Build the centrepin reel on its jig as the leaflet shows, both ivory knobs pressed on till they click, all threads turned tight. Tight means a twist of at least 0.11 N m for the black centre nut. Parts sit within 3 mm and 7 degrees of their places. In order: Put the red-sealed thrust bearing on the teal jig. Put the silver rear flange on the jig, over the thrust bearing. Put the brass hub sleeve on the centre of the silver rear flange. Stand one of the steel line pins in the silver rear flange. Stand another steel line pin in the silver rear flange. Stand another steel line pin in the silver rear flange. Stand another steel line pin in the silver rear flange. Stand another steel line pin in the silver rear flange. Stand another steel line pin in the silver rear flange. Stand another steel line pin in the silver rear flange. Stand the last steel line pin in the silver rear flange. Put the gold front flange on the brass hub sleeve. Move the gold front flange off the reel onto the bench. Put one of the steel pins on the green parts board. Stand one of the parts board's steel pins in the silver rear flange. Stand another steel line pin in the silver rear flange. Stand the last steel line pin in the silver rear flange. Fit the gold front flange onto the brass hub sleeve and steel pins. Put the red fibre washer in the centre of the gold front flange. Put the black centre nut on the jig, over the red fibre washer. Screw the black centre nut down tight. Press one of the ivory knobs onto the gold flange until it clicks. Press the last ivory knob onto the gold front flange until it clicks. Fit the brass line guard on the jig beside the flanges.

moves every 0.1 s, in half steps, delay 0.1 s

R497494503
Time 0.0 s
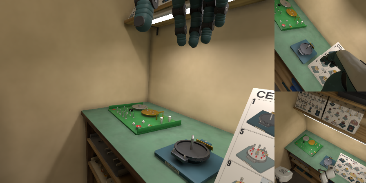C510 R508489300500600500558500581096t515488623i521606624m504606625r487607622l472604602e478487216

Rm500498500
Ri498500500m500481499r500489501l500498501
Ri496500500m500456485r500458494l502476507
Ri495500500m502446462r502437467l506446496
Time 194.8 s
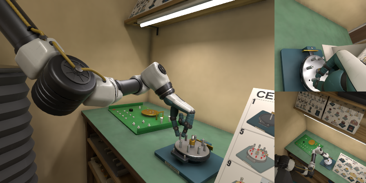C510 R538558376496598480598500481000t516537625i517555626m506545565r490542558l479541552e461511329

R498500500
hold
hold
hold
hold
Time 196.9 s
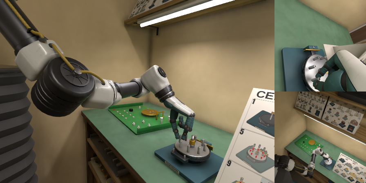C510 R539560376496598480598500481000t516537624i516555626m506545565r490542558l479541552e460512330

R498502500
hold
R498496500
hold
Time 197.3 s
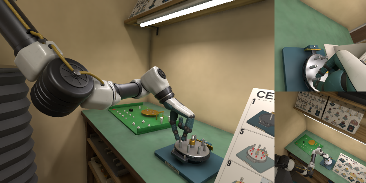C510 R539561376496598480598500481000t515537624i516555626m506545565r490542558l479541552e460512331

hold
hold
hold
R498498500
Rt501505499i501495498
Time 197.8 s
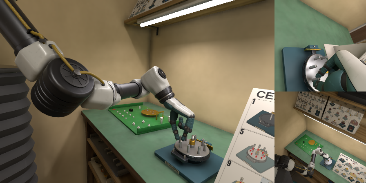C510 R539561376496598480598500481000t515537624i516555626m506545565r490542558l479541552e460512330

Rt500501500i500499500
Rt500499500i500502500
Rt500497500i499503500
Rt500494499i499507499m500500501r500500501l500500501
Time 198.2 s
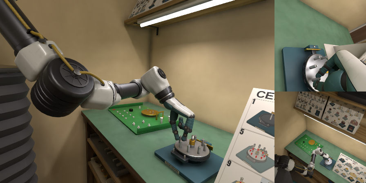C510 R539561376496598480598500481000t515536625i516557626m506545565r490542558l479541552e460512330

Rt500494499m500499505r500500502
Rt500498500i500504500m500500504l501497503
Ri500501500m500501504r500497504l501497503
Rm500500502r500497504l501498503
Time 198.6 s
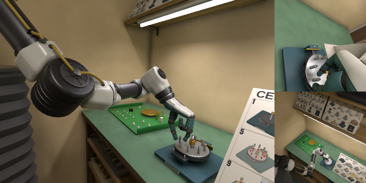C510 R539561376496598480598500481008t515531624i516563626m506544569r490542560l479539555e460512330

Rt500501500i500499500m500500502l500500502
Rm500500502r500500502
Rm500500502l500500501
Rm500500502r500501501l500500501
Rr500501501l500500501
R498488500m500500501r500501501l500501501
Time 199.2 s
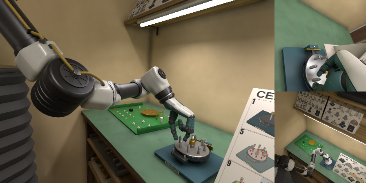C510 R539561376496598480598500481007t515532624i516562626m506544573r490540565l479538558e460512330

R498476500m500499501r500501502
R498456498500504500500r500500501l500501501
R497438494502508498500t500498500i499502500
R496442486501518496500t500486500i499514500
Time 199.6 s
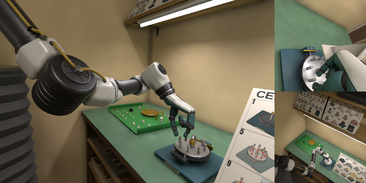C510 R539554375496598481598500478007t515531624i516562626m506543574r490540566l478539559e462510328

R495460479501528494500t500475500i500525500
R494482473503536493500t500475500i500525500
R496490472503538493500i500515499
R496494470503538493500
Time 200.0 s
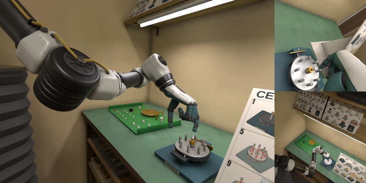C510 R538549370497599484591496458047t515505625i515590626m506543574r490540566l478539559e464507326

R496494470503538493500
R493496469503540493500
R493496469503540493500
R496496470503538493500
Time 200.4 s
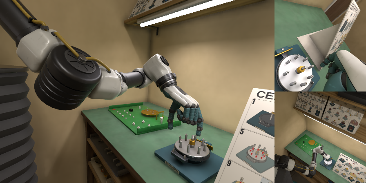C510 R537549365497599487577494436050t515502625i515591625m506543574r490540566l478539559e465506326

R496494472503538493500
R494496475503536495500
R495496477501532496500
R495496481502526498500
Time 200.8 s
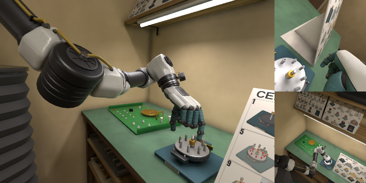C510 R537549360498599490559493419050t515502625i515591625m506543574r490540566l478539559e466505326

R496496486502518498500
R497496492
hold
R498496500
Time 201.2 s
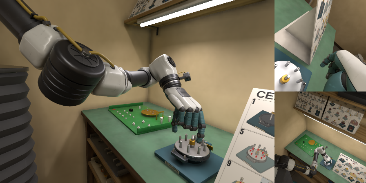C510 R537549358498600491552493415050t515502625i515591625m506543574r490540566l478539559e467504325

hold
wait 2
B500499504
B502498512
B503496524
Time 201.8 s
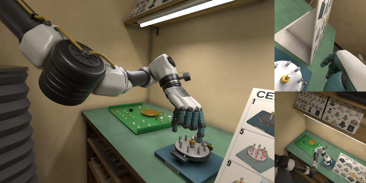C510 R537549360498600491553493416050t515502625i515591625m506543574r490540566l478539559e468504327

B505494536
B506492548
B508491557
B509490565
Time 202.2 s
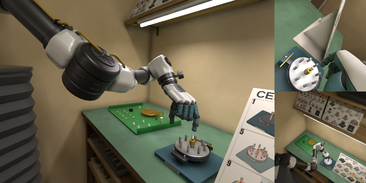C510 R540549383500600491564493423050t515502625i515591625m506543574r490540566l478539559e475504341

B510489571
B511488577
B512488581
B512487582
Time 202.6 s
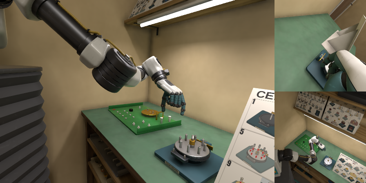C510 R537549423502600491579493439050t515502625i515591625m506543574r490540566l478539559e483504368

B511487581
B511488580
B511489576
B510489569
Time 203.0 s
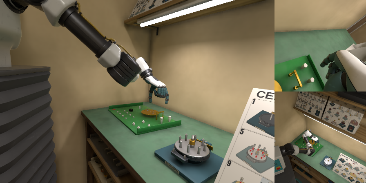C510 R526549462504600491591493459050t515502625i515591625m506543574r490540566l478539559e485504397

B508490563
B507492553
B506493544
B504495532
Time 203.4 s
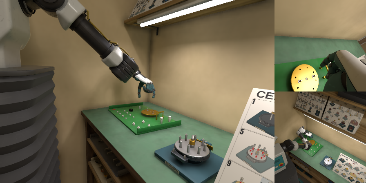C510 R512549488505600492596493474050t515502625i515591625m506543574r490540566l478539559e483504417

B502497521
R500496497500502500500
hold
R498496496500500500500
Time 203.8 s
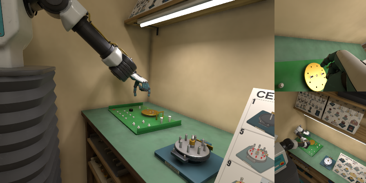C510 R508549493505600492597493476050t515502625i515591625m506543574r490540566l478539559e482505422

hold
hold
hold
hold
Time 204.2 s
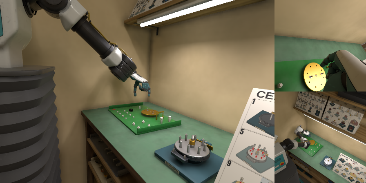C510 R509549493505600492597493477050t515502625i515591625m506543574r490540566l478539559e482504421

hold
R501498496500504500500
R503500492503510500500
R510504487503520500500
R513508482503528500500
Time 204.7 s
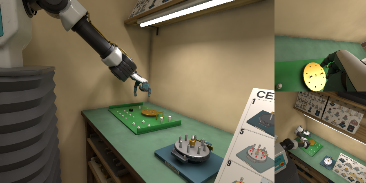C510 R509549492505600492596493473050t515502625i515591625m506543574r490540566l478539559e482504421

R517510478506536499500
R519510474506540499500
R522510474506540499500
R522512474504540501500
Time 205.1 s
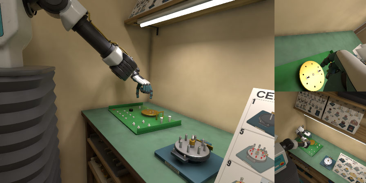C510 R513552488504600494586494450050t515502625i515591625m506543574r490540566l478539559e483503422

R521510476506540502500
R519510474506542502500
R520512473504542501500
R520514473504540501500
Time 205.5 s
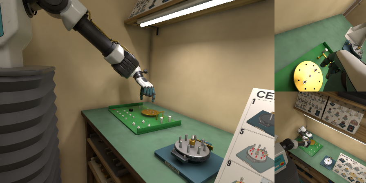C510 R517555484502600498570497428050t515502625i515591625m506543574r490540566l478539559e485500423

R518518476504538501500
R517522478503534502500
R509526484502522501500
R503526492
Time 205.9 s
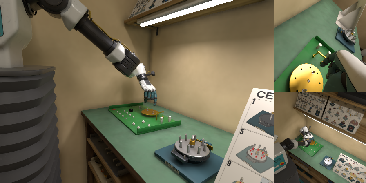C510 R521560479500600500550500413050t515502625i515591625m506543574r490540566l478539559e485499425

R497516498500502500500
hold
R498496499
hold
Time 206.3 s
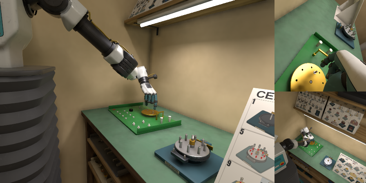C510 R522563479500600500548500412050t515502625i515591625m506543574r490540566l478539559e483501425

hold
R497502498
R498510496
R498520496
R498524496
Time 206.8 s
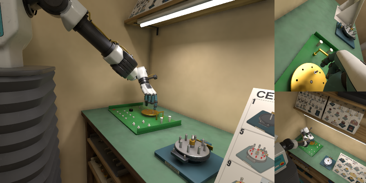C510 R522565479500600500548500412050t515502625i515591625m506543574r490540566l478539559e482502426

R497522498
R498516499
hold
R497500498501500498500
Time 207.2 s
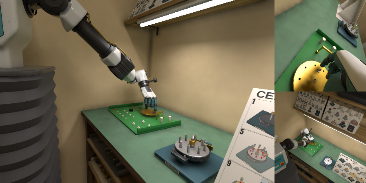C510 R522569479500600500548500412050t515502625i515591625m506543574r490540566l478539559e479504428

R497496498
Rt500510500i500494500
hold
Rt500504500i500494500
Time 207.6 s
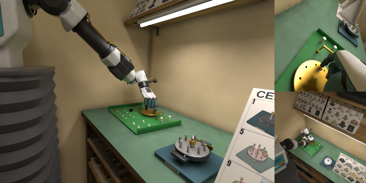C510 R522570479500600500548500412043t515508625i515587625m506543574r490540566l478539559e479504427

Rt500497500i500495500
Rt500503500
Rt500508500i500492500m500500497r500500497l501500498
Rt500511500i500491500
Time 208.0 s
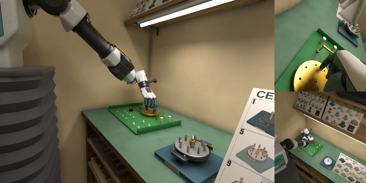C510 R522570479500600500548500412040t515508625i515583625m506543574r490540566l478539559e479504427

Rt500511499i501490499m500500497r500500497l501500497
Rm500500497r500500497
Rm500500497r500500497l500500498
Ri501490500m500500497r500500497l500500498
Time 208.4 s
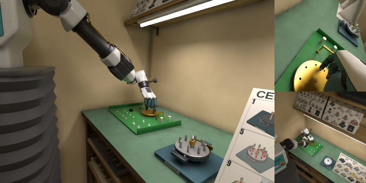C510 R522570479500600500548500412039t515509624i515583625m506543569r490540562l479539556e479504427

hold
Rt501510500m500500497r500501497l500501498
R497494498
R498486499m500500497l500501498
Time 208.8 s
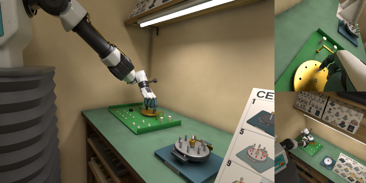C510 R522569479500600500548500412039t515510624i515583626m506544566r491540558l479540553e479504427

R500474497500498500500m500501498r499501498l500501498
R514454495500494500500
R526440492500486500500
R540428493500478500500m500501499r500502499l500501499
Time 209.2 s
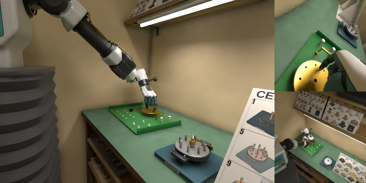C510 R523564478500600500550500414039t515509625i515583626m506544564r490541556l478541551e485500424

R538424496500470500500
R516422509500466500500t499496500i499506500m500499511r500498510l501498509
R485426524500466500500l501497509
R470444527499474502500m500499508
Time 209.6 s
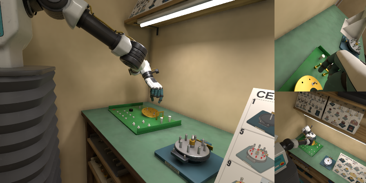C510 R529551479501600500567500425030t515516624i515577625m506543569r490540561l479540556e496486419

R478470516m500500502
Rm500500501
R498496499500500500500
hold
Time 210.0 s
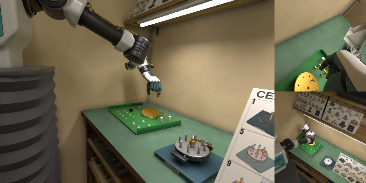C510 R525545482500600500573500431035t515513624i515581625m506543574r490540566l479539560e497485420

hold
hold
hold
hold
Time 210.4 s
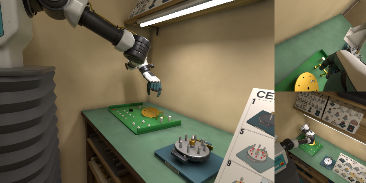C510 R526545482500600500573500431035t515512624i515581625m506543574r490540566l479539560e497485420

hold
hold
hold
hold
